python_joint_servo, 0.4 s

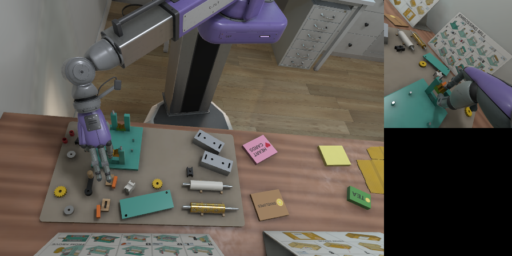R joints 58 80 156 40 -70 -76, 493 -492 94, 3 6 -100, 99 14 4, 54, tips 27 39 122, 21 66 123, 4 150 97, -18 141 93, -17 29 64. Torso joints 697. Base. Camera 885 -457 766, -52 28 -81, 23 96 18
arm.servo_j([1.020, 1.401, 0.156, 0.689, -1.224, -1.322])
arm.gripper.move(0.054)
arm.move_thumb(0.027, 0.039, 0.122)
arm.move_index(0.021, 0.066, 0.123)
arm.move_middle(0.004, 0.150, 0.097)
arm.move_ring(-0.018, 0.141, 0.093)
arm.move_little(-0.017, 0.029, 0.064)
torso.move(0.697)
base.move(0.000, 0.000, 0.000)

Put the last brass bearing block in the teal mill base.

arm.servo_j([1.020, 1.337, 0.164, 0.706, -1.175, -1.367])
arm.gripper.move(0.038)
arm.move_thumb(0.027, 0.058, 0.114)
arm.move_index(0.020, 0.044, 0.117)
arm.move_middle(0.004, 0.150, 0.098)
arm.move_ring(-0.017, 0.141, 0.093)
